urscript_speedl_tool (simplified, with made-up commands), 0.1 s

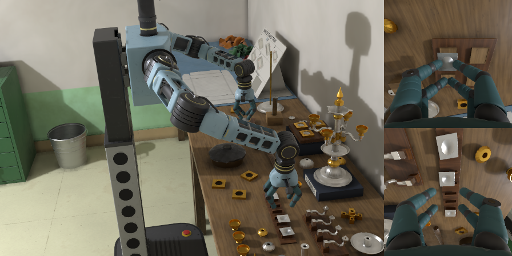R 234 892 1230, -1 99 14, -100 0 -4, 42, tips 19 -29 131, 19 29 131, -19 29 131, -19 -29 131. L 183 892 1886, 0 100 0, -98 0 20, 17, tips 18 16 131, 19 -18 131, -19 -7 127, -19 7 127. Base. Camera 967, -3 45 89, 100 6 0

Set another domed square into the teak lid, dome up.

right: speedl(in_tool([0.019, -0.010, 0.072, -0.01, 0.04, -0.03]), a=5)
right: rq_move(159)
right: set_thumb([0.000, 0.000, 0.000])
right: set_index([0.000, 0.000, 0.000])
right: set_middle([0.000, 0.000, 0.000])
right: set_ring([0.000, 0.000, 0.000])
left: speedl(in_tool([0.000, 0.000, 0.000, 0.00, 0.00, 0.00]), a=5)
left: rq_move(249)
left: set_thumb([0.000, 0.000, 0.000])
left: set_index([0.000, 0.000, 0.000])
left: set_middle([0.000, 0.000, 0.000])
left: set_ring([0.000, 0.000, 0.000])
set_base([0.000, 0.000, 0.00])
